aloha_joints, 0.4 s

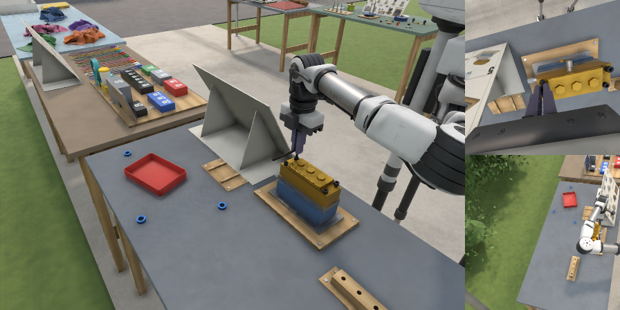R joints -21 103 78 124 72 94 76, 522 -258 163, -1 2 -100, 1 100 2, 5. Torso joints 610. Base. Camera 1080 206 639, -48 -66 -58, -81 59 0
[-0.372, 1.798, 1.358, 2.156, 1.252, 1.633, 1.334, 0.05, 0.610, 0.000, 0.000, 0.000]

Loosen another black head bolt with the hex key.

[-0.372, 1.798, 1.358, 2.157, 1.254, 1.631, 1.333, 0.15, 0.610, 0.000, 0.000, 0.000]
